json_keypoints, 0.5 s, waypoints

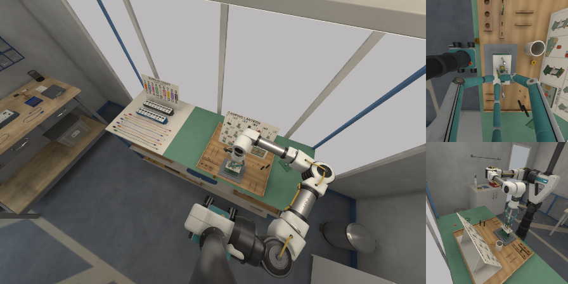R 399 27 199, 0 0 -100, 87 -50 0, 14, tips 0 -14 200, 12 7 200, -11 7 199. Base. Camera 37 21 1135, 43 20 -88, 42 -91 0
{"arm": {"points": [399.1, 27.0, 318.6, 384.0, 35.5, 198.6, 413.7, 18.3, 198.6], "thumb": [0.0, -13.7, 199.6], "index": [11.9, 6.8, 199.8], "middle": [-11.4, 6.7, 199.2]}, "base": [0.0, 0.0, 0.000]}

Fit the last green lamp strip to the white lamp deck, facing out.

{"arm": {"points": [409.5, 124.2, 337.7, 392.2, 133.5, 217.8, 424.9, 114.5, 217.6], "thumb": [0.0, -15.3, 199.6], "index": [13.5, 7.7, 199.8], "middle": [-13.1, 7.6, 199.2]}, "base": [0.0, 0.1, 0.000]}
